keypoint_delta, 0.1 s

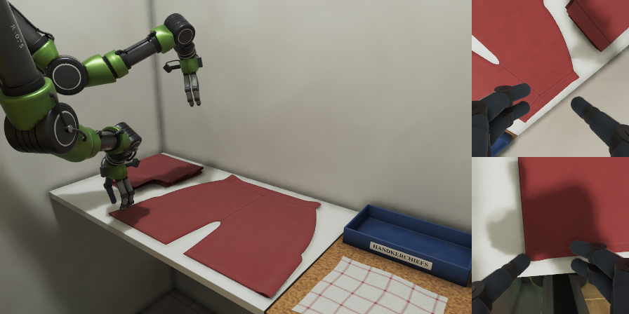R -378 536 1061, 0 100 0, 77 0 -63, 46, tips 0 -32 146, 12 31 146, -12 31 146. L -137 243 1235, 13 99 -1, 2 1 100, 46, tips 0 32 146, 12 -31 147, -12 -31 147. Base. Camera 588, 0 34 94, 100 1 0

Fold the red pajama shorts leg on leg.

R501515500497499503504499497t500500500i500501500m500501500 L500500500500500495500500504t500500501i500501499m500501499
